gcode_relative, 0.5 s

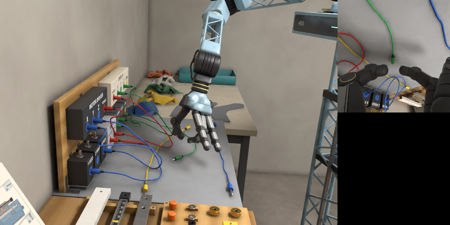R 602 24 66, 27 19 -94, -54 84 2, 24, tips 0 -24 157, 30 123 159, 0 22 160, -30 123 159. Base. Camera 880 1143 529, -18 -94 -30, -98 18 4

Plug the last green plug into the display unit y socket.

G91 G1 X16.1 Y11.4 Z-54.1 A0.0 B0.0 C0.5 S23.5
